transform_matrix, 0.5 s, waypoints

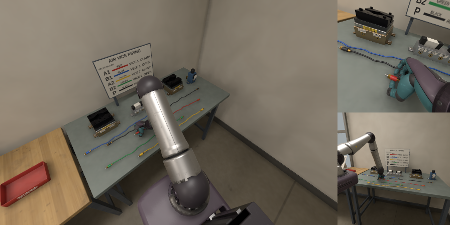R 574 31 -5, -2 39 -92, 100 7 0, 11, tips 18 28 106, 18 65 107, 6 43 74, -10 40 66, -21 39 60. Base. Head -31 49. Camera 8 113 829, 56 -34 -75, -52 -85 0
matrix: -0.068 0.997 -0.024 0.574 0.919 0.072 0.387 0.031 0.388 0.004 -0.922 -0.005; gripper: 0.011; thumb: 0.018 0.028 0.106; index: 0.018 0.065 0.107; middle: 0.006 0.043 0.074; ring: -0.010 0.040 0.066; little: -0.021 0.039 0.060
base: 0.000 0.000 0.000
head: -0.547 0.852

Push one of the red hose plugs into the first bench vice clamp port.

matrix: -0.065 0.997 -0.031 0.573 0.919 0.072 0.387 0.032 0.388 -0.003 -0.922 -0.010; gripper: 0.003; thumb: 0.017 0.033 0.107; index: 0.018 0.058 0.108; middle: 0.006 0.044 0.074; ring: -0.010 0.040 0.065; little: -0.021 0.039 0.059
